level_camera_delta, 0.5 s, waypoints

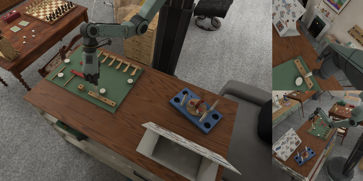R -202 769 601, 1 100 1, -5 1 -100, 15, tips 19 32 149, 21 80 150, 8 52 89, -13 48 79. Base. Camera 1851, 2 82 57, 100 -2 0

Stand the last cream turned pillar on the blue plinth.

R477526503500500501501t500500500i500500500m500500499r500500500 B500500500
